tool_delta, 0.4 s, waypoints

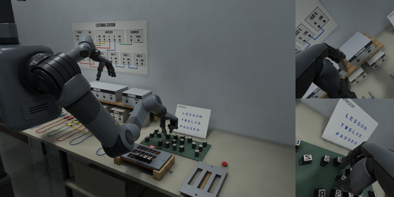R 105 530 1029, 5 100 -3, 82 -2 56, 14, tips 16 25 124, 25 68 125, 6 44 75, -13 40 66. L -248 262 1218, 0 100 0, -61 0 -79, 96, tips 17 13 122, 29 -106 123, 6 -107 125, -18 -107 121. Base. Camera 607, 0 31 95, 100 1 0

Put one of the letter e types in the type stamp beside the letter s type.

R511557521502507492499t500500500i500500500m500500500r500500500 L500500500 B500500500
